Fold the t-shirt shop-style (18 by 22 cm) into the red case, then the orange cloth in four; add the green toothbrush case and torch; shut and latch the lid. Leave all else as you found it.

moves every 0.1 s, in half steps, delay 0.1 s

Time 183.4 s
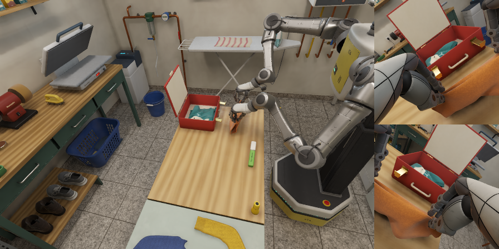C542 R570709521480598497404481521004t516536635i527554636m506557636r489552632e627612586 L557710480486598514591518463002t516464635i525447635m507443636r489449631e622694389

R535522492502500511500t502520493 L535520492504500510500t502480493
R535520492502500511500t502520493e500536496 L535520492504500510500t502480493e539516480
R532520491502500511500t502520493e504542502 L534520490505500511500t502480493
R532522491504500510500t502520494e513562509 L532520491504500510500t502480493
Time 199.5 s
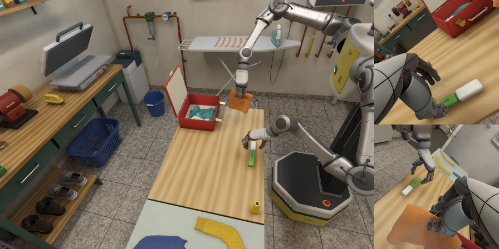C542 R565677494494600498474496403007t515531635i525553635m506554637r489553632e625587574 L572715430499600504595502470053t513484634i525414636m507415635r488413631e647678348

Rt503525492
Rt503525492
R504498502t503525493
Rt503525493
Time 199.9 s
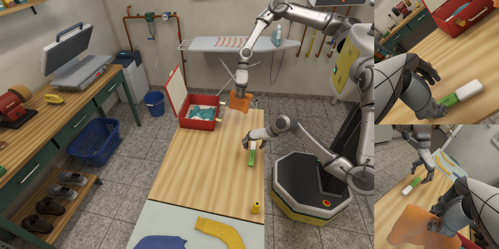C542 R565677494494600498474496403007t515531635i525553635m506554637r489553632e625587574 L572715430499600504595502470053t513484634i525414636m507415635r488413631e647678348

Rt503525492
Rt503525492
Rt503525492
Rt503525492
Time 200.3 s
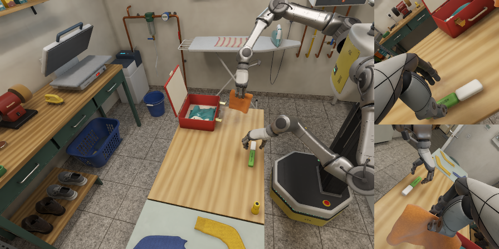C542 R565677494494600498474496403007t515531635i525553635m506554637r489553632e625587574 L572715430499600504595502470053t513484634i525414636m507415635r488413631e647678348

Rt503525492
Rt503525493
Rt503525493
Rt503525492
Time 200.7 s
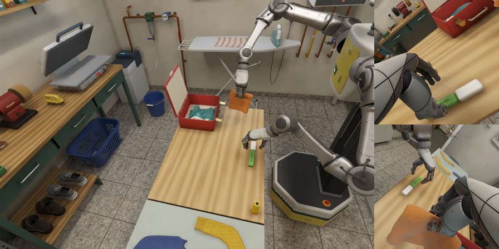C542 R565677494494600498474496403007t515531635i525553635m506554637r489553632e625587574 L572715430499600504595502470053t513484634i525414636m507415635r488413631e647678348

Rt503525492
Rt503525492
Rt503525492
Rt503525492
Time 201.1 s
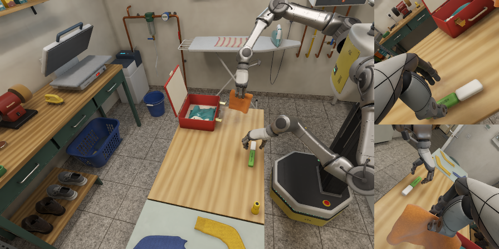C542 R565677494494600498474496403007t515531635i525553635m506554637r489553632e625587574 L572715430499600504595502470053t513484634i525414636m507415635r488413631e647678348

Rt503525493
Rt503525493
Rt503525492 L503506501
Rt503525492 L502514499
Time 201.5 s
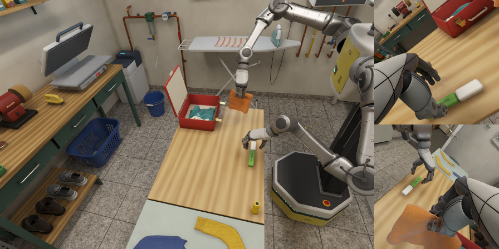C542 R565677494494600498474496403007t515531635i525553635m506554637r489553632e625587574 L572715430499600504595502470053t513484634i525414636m507415635r488413631e647678348

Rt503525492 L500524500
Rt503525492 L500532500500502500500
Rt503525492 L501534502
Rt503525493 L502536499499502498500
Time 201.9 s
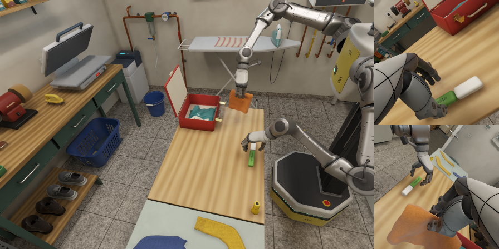C542 R565677494494600498474496403007t515531635i525553635m506554637r489553632e625587574 L572720430500600504595502469053t513484634i525414636m507415635r488413631e649679349

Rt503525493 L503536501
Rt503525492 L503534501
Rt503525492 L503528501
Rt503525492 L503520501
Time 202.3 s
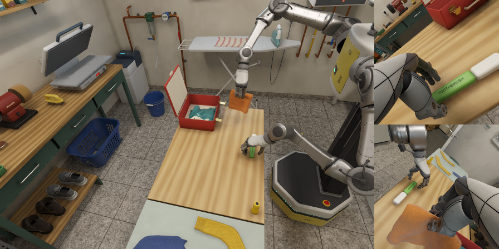C542 R565677494494600498474496403007t515531635i525553635m506554637r489553632e625587574 L572728430501600504595501468053t513484634i525414636m507415635r488413631e651682351

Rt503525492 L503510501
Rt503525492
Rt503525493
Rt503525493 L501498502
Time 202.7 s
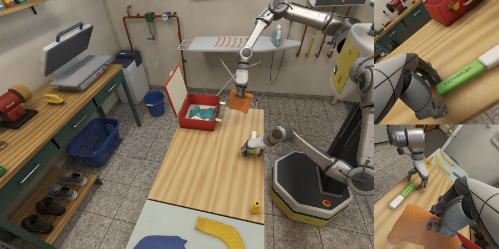C542 R565677494494600498474496403007t515531635i525553635m506554637r489553632e625587574 L572731429500600504595501468053t513484634i525414636m507415635r488413631e652683351

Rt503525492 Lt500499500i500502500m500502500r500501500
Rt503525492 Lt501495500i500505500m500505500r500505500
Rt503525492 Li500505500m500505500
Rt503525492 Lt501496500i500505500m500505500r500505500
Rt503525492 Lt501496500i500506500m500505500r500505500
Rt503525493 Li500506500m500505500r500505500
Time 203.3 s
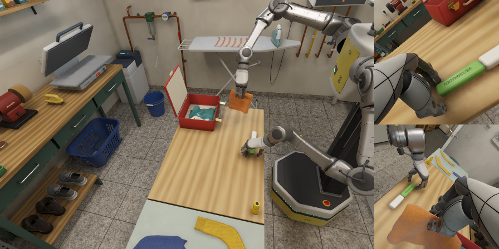C542 R565677494494600498474496403007t515531635i525553635m506554637r489553632e625587574 L572731429500600504595501468043t514479634i525420636m507420635r488418631e652683351

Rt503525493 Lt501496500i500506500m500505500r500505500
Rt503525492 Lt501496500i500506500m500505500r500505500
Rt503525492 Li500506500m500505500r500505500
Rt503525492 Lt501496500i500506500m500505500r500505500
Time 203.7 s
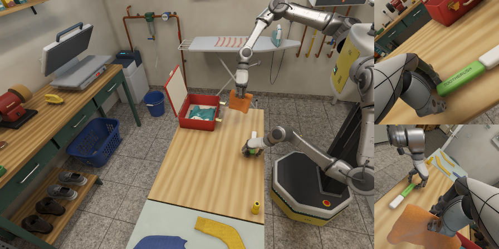C542 R565677494494600498474496403007t515531635i525553635m506554637r489553632e625587574 L572731429500600504595501468031t514475634i525427636m507427635r489425631e652683351

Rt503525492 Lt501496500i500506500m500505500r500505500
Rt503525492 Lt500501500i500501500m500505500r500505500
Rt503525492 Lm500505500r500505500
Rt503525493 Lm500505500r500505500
